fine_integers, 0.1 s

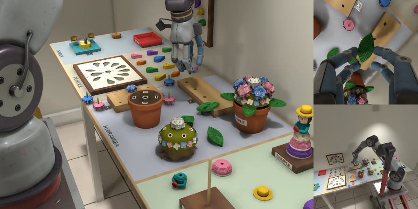R 799 363 133, 19 3 -98, 80 58 17, 29, tips 18 -22 146, 18 23 146, -18 20 146, -18 -20 146. Base. Camera 304 -577 585, 33 81 -48, 92 -39 -4
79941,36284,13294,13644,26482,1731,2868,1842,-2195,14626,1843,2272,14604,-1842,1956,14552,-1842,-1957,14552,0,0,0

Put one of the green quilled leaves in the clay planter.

74536,35619,13574,18337,24722,771,1405,1842,-1901,14541,1842,1860,14500,-1842,1982,14528,-1842,-1982,14528,-15,2,1
